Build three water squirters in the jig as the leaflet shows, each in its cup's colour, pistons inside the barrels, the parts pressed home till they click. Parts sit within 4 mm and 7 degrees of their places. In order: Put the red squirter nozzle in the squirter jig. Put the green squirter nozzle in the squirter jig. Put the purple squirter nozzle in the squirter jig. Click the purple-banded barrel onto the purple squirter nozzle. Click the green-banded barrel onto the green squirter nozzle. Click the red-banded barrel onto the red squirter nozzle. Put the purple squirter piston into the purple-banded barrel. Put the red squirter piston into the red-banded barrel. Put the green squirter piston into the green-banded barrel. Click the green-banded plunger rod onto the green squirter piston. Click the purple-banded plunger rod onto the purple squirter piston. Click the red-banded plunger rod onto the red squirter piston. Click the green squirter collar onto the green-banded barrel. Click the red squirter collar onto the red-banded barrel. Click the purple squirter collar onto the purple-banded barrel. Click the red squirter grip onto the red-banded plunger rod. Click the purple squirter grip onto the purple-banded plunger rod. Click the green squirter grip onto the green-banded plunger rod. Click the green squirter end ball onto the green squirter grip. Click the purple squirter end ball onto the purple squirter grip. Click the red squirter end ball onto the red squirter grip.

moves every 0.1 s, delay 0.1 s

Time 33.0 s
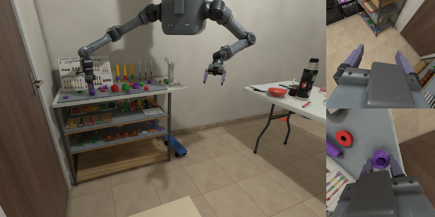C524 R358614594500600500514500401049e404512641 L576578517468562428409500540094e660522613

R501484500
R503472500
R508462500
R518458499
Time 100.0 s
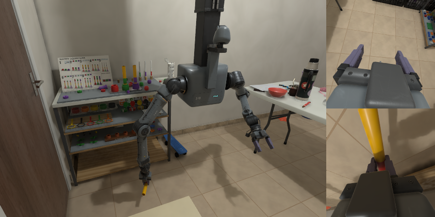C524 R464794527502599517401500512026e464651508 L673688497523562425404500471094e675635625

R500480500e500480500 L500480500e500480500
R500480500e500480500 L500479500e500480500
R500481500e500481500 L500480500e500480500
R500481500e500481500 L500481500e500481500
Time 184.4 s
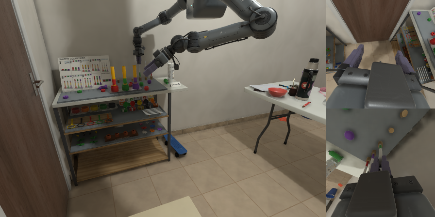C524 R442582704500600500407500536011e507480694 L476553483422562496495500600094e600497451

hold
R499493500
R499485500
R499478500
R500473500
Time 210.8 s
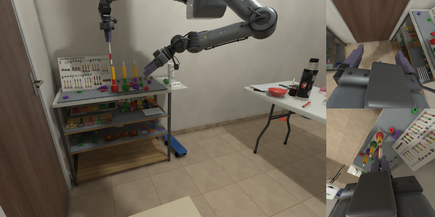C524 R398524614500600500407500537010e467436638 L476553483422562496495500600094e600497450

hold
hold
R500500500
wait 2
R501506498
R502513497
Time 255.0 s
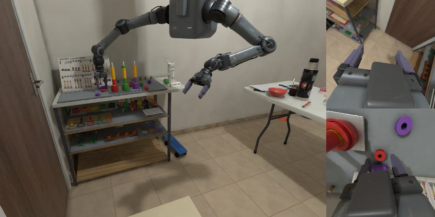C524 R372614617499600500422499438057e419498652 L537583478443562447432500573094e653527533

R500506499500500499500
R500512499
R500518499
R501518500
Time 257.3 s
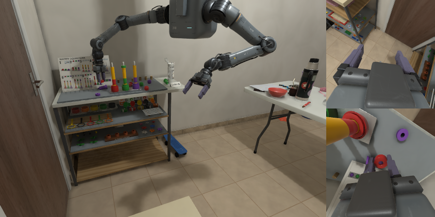C524 R373599615499600500449500414037e419489657 L537583478443562447432500573094e653527533

R510455482500466499500e500475504
R515458478500466500500e501479503
R520460479500466500500
R523460484500466499500
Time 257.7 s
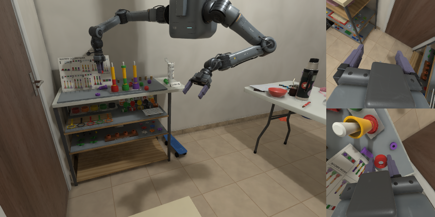C524 R378579608500600500499500400037e419478660 L537583478443562447432500573094e653527533

R526460495500466499500
R527460504500467499500
R527463514500471499500e513487527
R526469519500476500500e515488527
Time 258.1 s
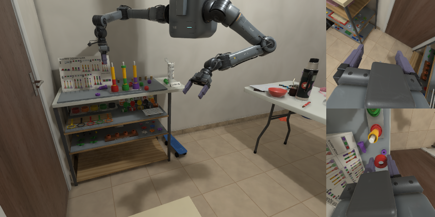C524 R388563605500600500544500410037e421471668 L537583478443562447432500573094e653526533

R521482518500485500500
R514495514500493499500
R506505507
R501509502
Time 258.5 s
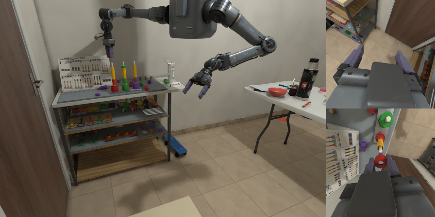C524 R398552613500600500570500429037e426470678 L537583478443562447432500573094e653527533

R500507500
R500503500
hold
hold
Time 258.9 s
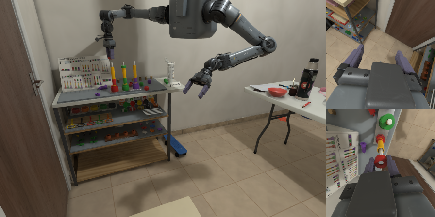C524 R398554614500600500570500429037e426470678 L537583478443562447432500573094e653527533

hold
R501505501497500504500
R502511501493500508500
R502518500491500510500
R500521499490500511500
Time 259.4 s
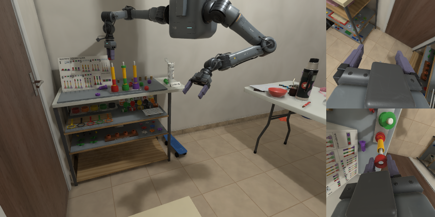C524 R399556614496600497570500429037e429473683 L537583478443562447432500573094e653527533

R500519499491500509500
R500516500494500506500
R501514502497500503500
R503512503
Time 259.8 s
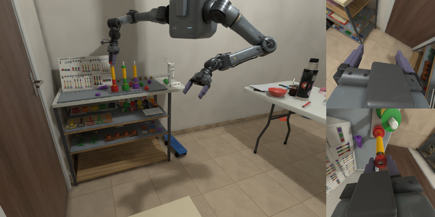C524 R399565614482597483570500429037e436479692 L538583478443562447432500573094e653527533

R503509502
R501505501
R499502499
R498501498
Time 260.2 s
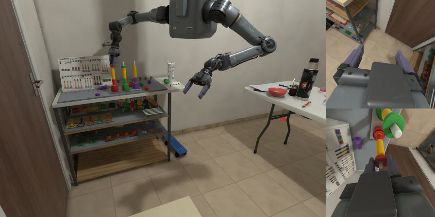C524 R400569615481596482570500429037e437480693 L537583478443562447432500573094e653527533

R498501498502500498500
R498501498505500495500
R498501498509500491500
R498502499511500488500
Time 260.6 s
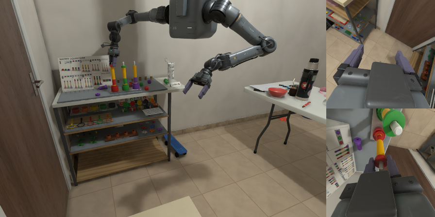C524 R399570614485598485570500429037e433478690 L538583478443562447432500573094e653527533

R499503500509500489500
R501504501507500493500
R502504501504500496500
R502503501
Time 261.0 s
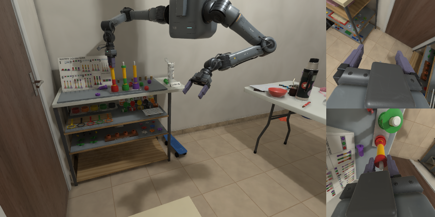C524 R399571614498600498570500429037e425474677 L537583478443562447432500573094e653527533

hold
hold
hold
hold
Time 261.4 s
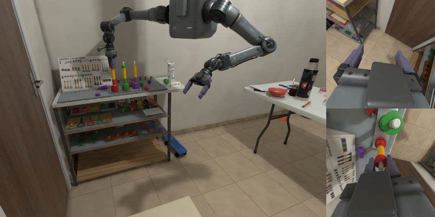C524 R399572614500600500570500429037e425475676 L537583478443562447432500573094e653527533

hold
R500503500
R500505501
R502509502
R503514504
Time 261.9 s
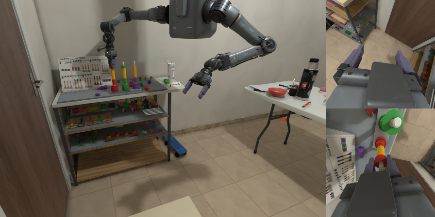C524 R399573614500600500570500429037e425475676 L537583478443562447432500573094e653527533

R505518505
R506520506
R507518505
R506515504
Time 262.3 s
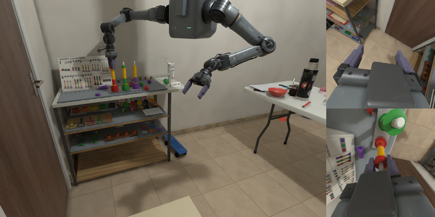C524 R399574614500600499570499429036e425475677 L537583478443562447432500573094e653527533

R504507502
R503500500
R501496499
R500494499
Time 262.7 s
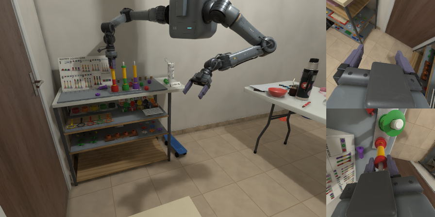C524 R399574614499600500570500429036e425476677 L538583478443562447432500573094e653527533

R500492500
R500492500
R500494500
hold
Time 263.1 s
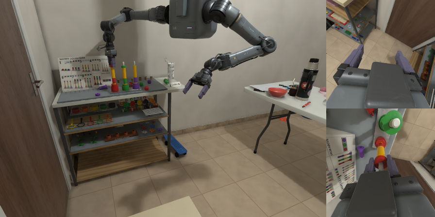C524 R399571614500600500570500429036e425475677 L537583478443562447432500573094e653527533

hold
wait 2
R500504500
R500507500
R501508500
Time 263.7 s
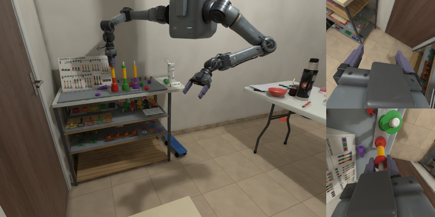C524 R399571614500600500570500429036e425475676 L537583478443562447432500573094e653527533

R501507500500500500518
R500505501
hold
R500501500
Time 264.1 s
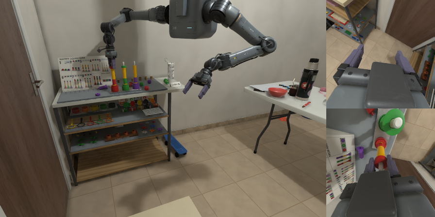C524 R399574614500600500570500429036e425475676 L537583478443562447432500573094e653527533

hold
hold
hold
R500494500
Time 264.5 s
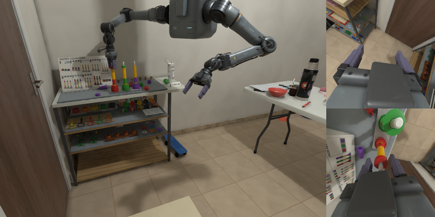C524 R399574614500600500570500429054e425476676 L537583478443562447432500573094e653527533

R500486500
R500476500
R500469500500500500503
R498470498
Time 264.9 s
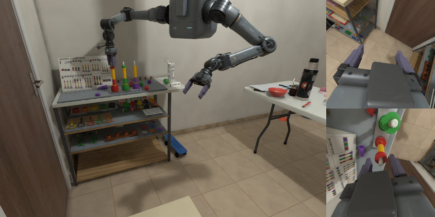C524 R399568614500600500570500429054e426474677 L537583478443562447432500573094e653527533

R495477496
R488492492501501500500
R481508488500502500500
R475523484500503500500e486498471
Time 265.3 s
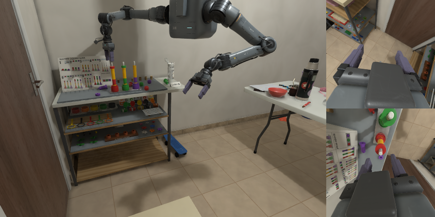C524 R395559611500600500569500428057e425472676 L537583478443562447432500573094e653527533

R471531482500504500500
R469533480500505500500
R469535480500505501500
R470536480500505501500
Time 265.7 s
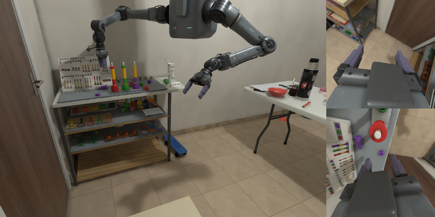C524 R383573603501600501564500423057e419473661 L537583478443562447432500573094e653527533

R472537481499505501500
R476540484499505501500
R482544489500505500500
R488548493500505500500
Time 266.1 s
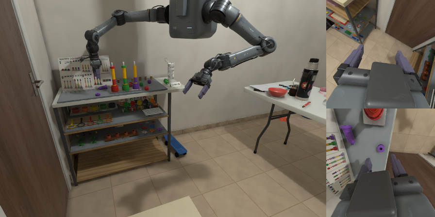C524 R372590595500600500558500419057e416482643 L537583478443562447432500573094e653527533

R493548496500504501500
R497541499500503501500
R499532499
R499522500
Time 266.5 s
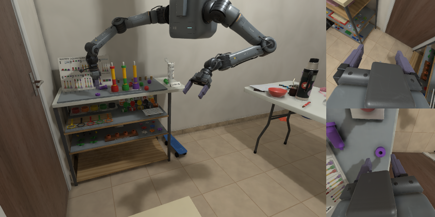C524 R369607593501600501554500416057e417495631 L538583478443562447432500573094e653527533

R500513500
R500506500
R500502500
hold
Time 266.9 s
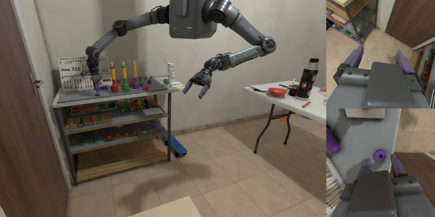C524 R369614593500600500554500416057e419500627 L537583478443562447432500573094e653527533

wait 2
R500504500
R500509499
R501515499
R501519499
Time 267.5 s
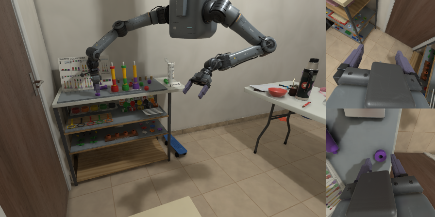C524 R369615593500600500554500416057e420502626 L537583478443562447432500573094e653527533

R500516499
R500510500499501501460
R500504501499501501460
R500502501500500500460
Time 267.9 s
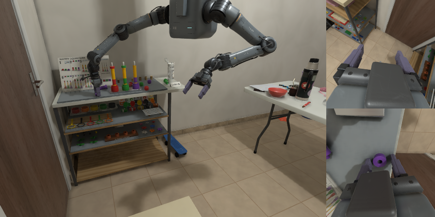C524 R369623592500600500553500415057e422507623 L538583478443562447432500573094e653527533

hold
hold
R500500500500500500460
R500500500500500500490
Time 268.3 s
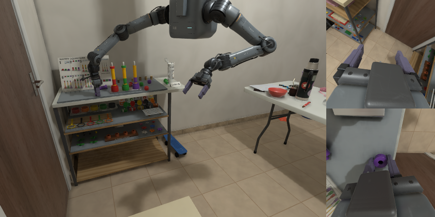C524 R369623592500600500553500415037e422508622 L537583478443562447432500573094e653527533

R500500500500500500490
R500500500500500500490
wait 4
R500498500 L500498500
R500493500e499491499 L500493500e500493500
R500486500e500484498 L500486500e500486500
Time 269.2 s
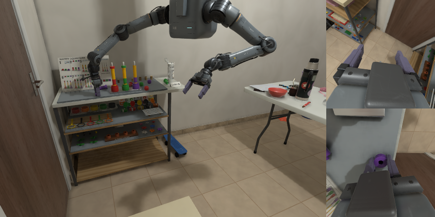C524 R369623592500600500553500415037e422507623 L537582478443562447432500573094e653527533

R499479500e500479500 L500480500e500480500
R500475500e498475502 L500476500e501478499
R500474500e498474503 L500475500e501478499
R500478500e499478501 L500478500e500479499
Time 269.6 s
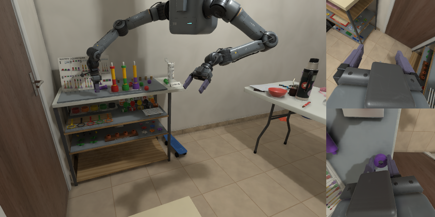C524 R369614592500600500553500415037e421498623 L538574478443562447432500573094e653518533

R500481500e501481499 L500480500e500480500
R500481500e501481499 L500480500e500480500
R500479500e500479500 L500479500e500480500
R500480500e500480500 L500480500e500480500
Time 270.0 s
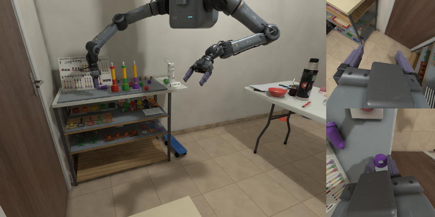C524 R369606592500600500553500415037e421489623 L538565478443562447432500573094e653509533

R500481500e500481499 L500481500e500481500
R500481500e500481499 L500482500e499482500
R500484500e502484497 L500484500e499483501
R500491500e503491495 L500491500e498487502
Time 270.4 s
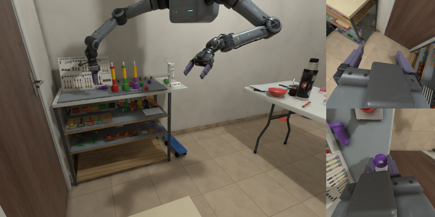C524 R369597593500600500553500415037e421480623 L538556478443562447432500573094e653500533

L500497500
hold
hold
hold
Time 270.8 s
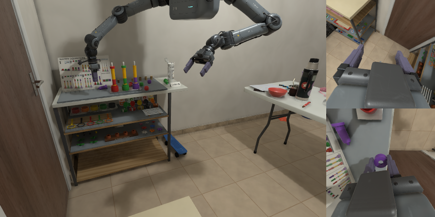C524 R369594593500600500553500415037e422477622 L537553478443562447432500573094e653497533

R500499500 L500500500
R500496500
R501490500
R505480500500503500500
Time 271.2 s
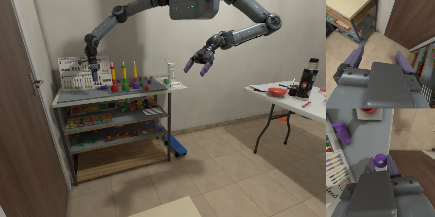C524 R369593592500600500553500415037e422477623 L537553478443562447432500573094e653497533

R513468500500507500500
R523463500500512499500
R535466500500518499500
R544471501500521499500
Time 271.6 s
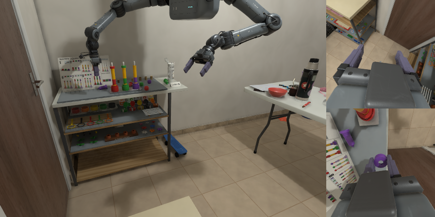C524 R373582592499600500547500412037e417466635 L537553478443562447432500573094e653497533

R548475504500522499500
R548478507500522499500
R548479510500522499500
R548479514501522499500e507489530
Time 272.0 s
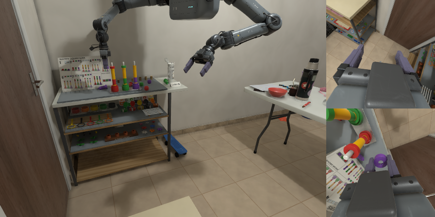C524 R395568595499600499512500401037e418459653 L537553478443562447432500573094e653497533

R547479518501522499500
R545479522500522499500
R543479525500522499500
R541480528501522499500
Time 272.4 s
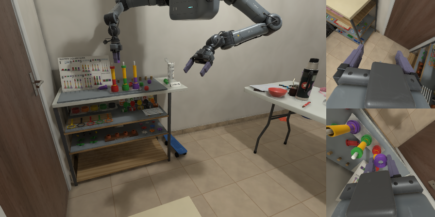C524 R415559603499600500478500402037e422455668 L537553478443562447432500573094e653497533

R538480531500522499500
R536482535500521500500
R533486536501518500500
R527495531500513499500
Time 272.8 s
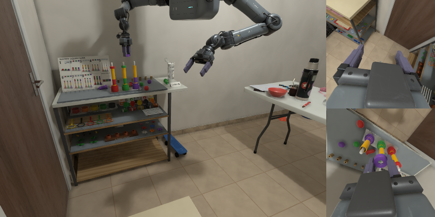C524 R432550618499600500447499415037e430453686 L537553478443562447432500573094e653497533

R519507523500507499500
R511514514501503499500
R504514505500501500500
R500510501
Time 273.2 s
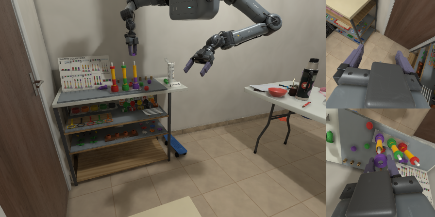C524 R440551629500600501436501423037e438452695 L537553478443562447432500573094e653497533

hold
hold
R500500499
hold
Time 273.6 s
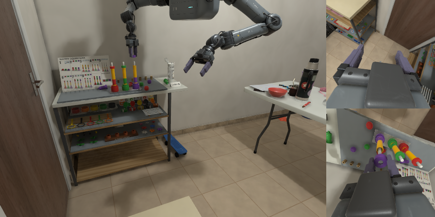C524 R440554629500600500436500423037e438452695 L537553478443562447432500573094e653497533

hold
hold
R502507500497500496500
R503514499493500492500
R503519499491500490500
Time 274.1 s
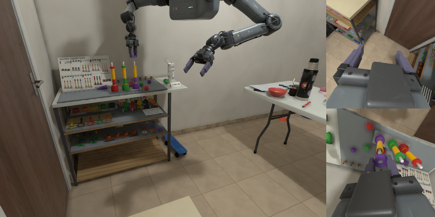C524 R441555629502600499436500423037e438452695 L537553478443562447432500573094e653497533

R502521499490500489500
R500519499491500491500
R499516501494500494500
R498514502
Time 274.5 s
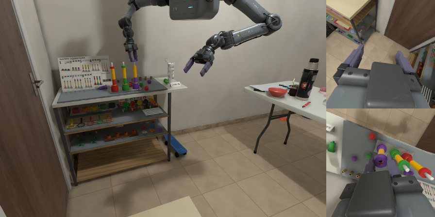C524 R442563629516598487436501423037e440453697 L537553478443562447432500573094e653497533

R497512503
R498509503
R499505501
R501502499
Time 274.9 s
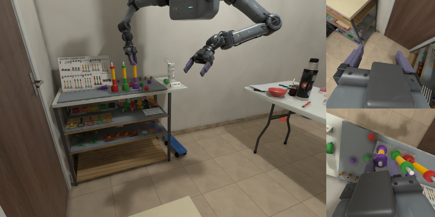C524 R441569630520597484437500423037e439454696 L537553478443562447432500573094e653497533

R501501498
R502501498502500502500
R503501498505500505500
R502501498508500509500
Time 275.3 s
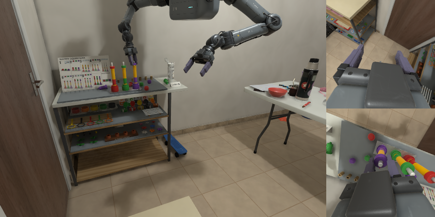C524 R441570629520597484436500423037e438454695 L537553478443562447432500573094e653497533

R500502499510500512500
R500503500509500511500e486505483
R500504501507500507500
R498504501504500504500
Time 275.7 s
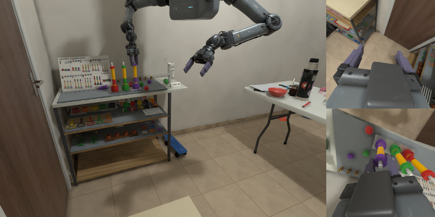C524 R442571629503600497436500423037e434456690 L537553478443562447432500573094e653497533

R499503501
R499501501
hold
hold
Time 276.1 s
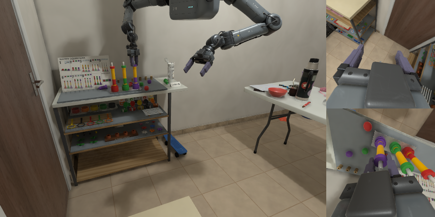C524 R441572629500600501436500423037e432457687 L537553478443562447432500573094e653497533

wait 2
R500502500
R500505500
R501508501
R502511503
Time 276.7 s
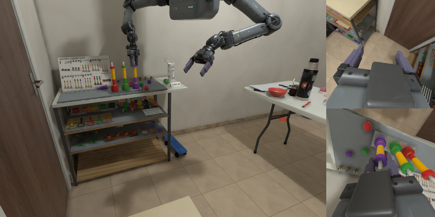C524 R441573629500600501436500423037e432457687 L537553478443562447432500573094e653497533

R503514504
R503516504
hold
R503512502
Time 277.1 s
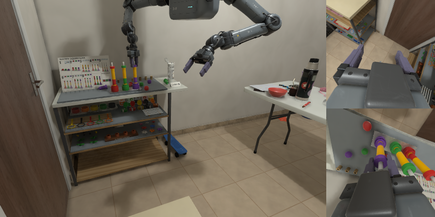C524 R441574630499600500436500423037e432457687 L537553478443562447432500573094e653497533

R503506501
R502500499
R501497499
R499494499
